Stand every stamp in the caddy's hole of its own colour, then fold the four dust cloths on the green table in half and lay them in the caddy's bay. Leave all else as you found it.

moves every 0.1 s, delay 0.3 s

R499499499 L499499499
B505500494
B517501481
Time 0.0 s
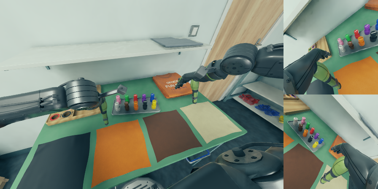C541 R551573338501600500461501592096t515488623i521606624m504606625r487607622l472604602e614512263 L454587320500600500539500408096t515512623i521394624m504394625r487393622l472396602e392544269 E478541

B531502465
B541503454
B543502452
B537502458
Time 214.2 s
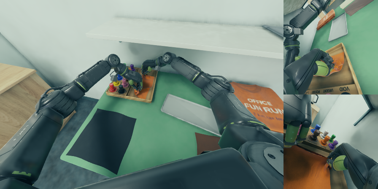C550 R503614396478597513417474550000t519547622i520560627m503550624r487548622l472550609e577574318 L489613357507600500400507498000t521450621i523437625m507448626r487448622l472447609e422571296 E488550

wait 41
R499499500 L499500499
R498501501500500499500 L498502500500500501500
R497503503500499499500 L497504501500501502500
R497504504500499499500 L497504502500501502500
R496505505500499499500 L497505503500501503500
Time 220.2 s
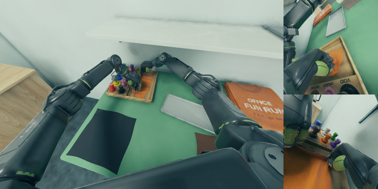C550 R500619400480597511415477547000t519547622i520560627m503550624r487548622l472551609e568575320 L486618361500600500400500501000t520451621i522437625m507449626r487448622l472447609e428570298 E488550

Rt498480502m500512501r501509499l501507499 Lt496525502m499486500r500491500l501493499
R499499498t499492501i500504500m500507501r500505500l501505500 L499499498t499509500i500497500m500493500r500494500l500495500
Rt500496501m500503501 Lt500501500l500496500
Rt500497501i500499500r500501500l500502500 Lt501497500
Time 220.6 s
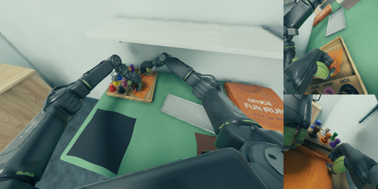C550 R500619401480597511415477547025t515527624i521569625m504566624r487568622l472569609e568575320 L486618360500600500400500501026t515474624i521431625m504435625r487434621l472432609e428570298 E488550

Lt501497500i500499500r500503500l500503500
Rt500496500 Lt501493499i500502500m500501500r500505500l500504500
Lt501488498i500505499m500503499r500504500
Lt501486497i500507499m500504499
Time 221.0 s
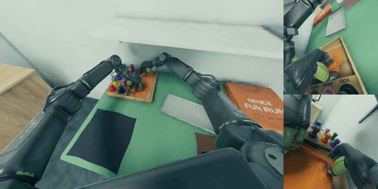C550 R500619401480597511415477547031t515525624i521570625m504571626r488571622l472573609e568575320 L486618360500600500400500501033t515477624i521429625m504429625r487430621l472428609e427570298 E488550

Rt500496501 Lt500492498r500501500l500502500
Lt500499500i500501500r500502500l500503500
Lt499503502r500503500l500503500
Rt500495501 Lt499513503i500494501m500496501r500494500l500494500
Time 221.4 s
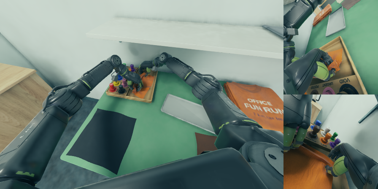C550 R500619401480597511415477547031t515524624i521570625m504571626r488571622l472573609e568575320 L486618360500600500400500501016t516465622i521435624m504433624r487434621l472431609e427570298 E488550

hold
Lt500508501i500496501
hold
hold
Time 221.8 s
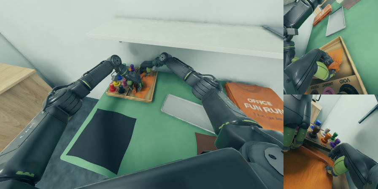C550 R500619401480597511415477547031t515524624i521570625m504571626r488571622l472573609e568575320 L486618360500600500400500501029t515474624i521431625m504430625r487431622l472429609e427570298 E488550

R500498498t500495501 L499497499
R500495498 L499494499500500499500
R500492498500500501500 L499491498500500498500
R499488497 L499489498500501497500
R499486497501500502500t500502499 L498488498500500497500
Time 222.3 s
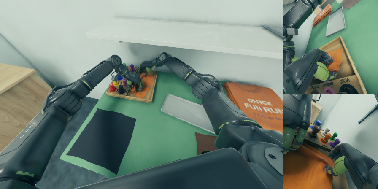C550 R500618400480597511415477547033t515522625i521570625m504571626r488571622l472573609e569574320 L486618360500600500400500501032t515477624i521430625m504429625r487429622l472427609e427570298 E488550

R499485497t500504499 L498487498500500497500
R499486497501500501500 L498487498500500497500
R499485498501500501500 L498487499500500497500
R500488498501500501500 L498489499500500497500
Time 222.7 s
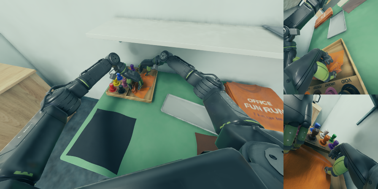C550 R500614400478597512415475547035t515521625i521570625m504571626r488571622l472573609e571573320 L485613360504600500400504501032t515477624i521430625m504429625r487429622l472427609e425569298 E488550

R499490498501500501500 L499490498
R499492498 L499493498500500498500
R499493498500500501500 L499494498
hold
